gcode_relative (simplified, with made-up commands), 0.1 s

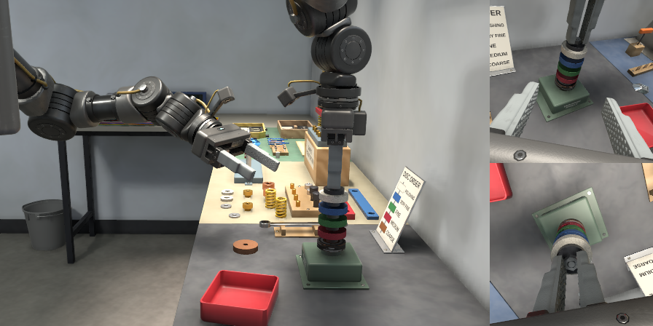R 609 -83 166, 0 0 -100, 66 75 0, 14. L 550 49 164, 37 -85 -37, -92 -40 0, 70. Base. Camera 69 -689 384, 50 83 -23, 86 -52 1

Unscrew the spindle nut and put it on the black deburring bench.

T1 G91 G1 X0.2 Y0.8 Z0.1 A0.0 B0.0 C0.7 S0.4
